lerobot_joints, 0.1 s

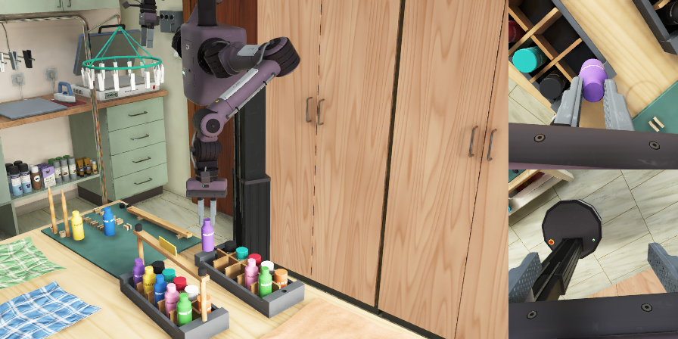R joints 46 142 13 140 -82 73 133, 222 -282 566, 12 6 -99, 2 -100 -6, 110. L joints 60 111 -95 108 -51 -8 -29, 248 582 165, 7 15 -99, 91 -42 0, 20. Torso joints 924. Base. Camera 637 1920 827, -35 -87 -34, -93 37 0
{"right_j1.pos": 45.8, "right_j2.pos": 142.1, "right_j3.pos": 12.6, "right_j4.pos": 139.8, "right_j5.pos": -81.5, "right_j6.pos": 73.4, "right_j7.pos": 133.0, "right_grip.pos": 100, "left_j1.pos": 60.4, "left_j2.pos": 110.9, "left_j3.pos": -94.9, "left_j4.pos": 107.7, "left_j5.pos": -51.0, "left_j6.pos": -8.3, "left_j7.pos": -28.6, "left_grip.pos": 19, "t1.pos": 923.9, "forward.pos": 0.0, "left.pos": 0.0, "turn_left.pos": 0.0}

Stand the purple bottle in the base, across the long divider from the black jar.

{"right_j1.pos": 45.8, "right_j2.pos": 142.1, "right_j3.pos": 12.6, "right_j4.pos": 139.8, "right_j5.pos": -81.5, "right_j6.pos": 73.4, "right_j7.pos": 133.0, "right_grip.pos": 100, "left_j1.pos": 59.9, "left_j2.pos": 112.2, "left_j3.pos": -96.0, "left_j4.pos": 106.4, "left_j5.pos": -49.6, "left_j6.pos": -7.1, "left_j7.pos": -28.5, "left_grip.pos": 15, "t1.pos": 924.1, "forward.pos": 0.0, "left.pos": 0.1, "turn_left.pos": 0.0}
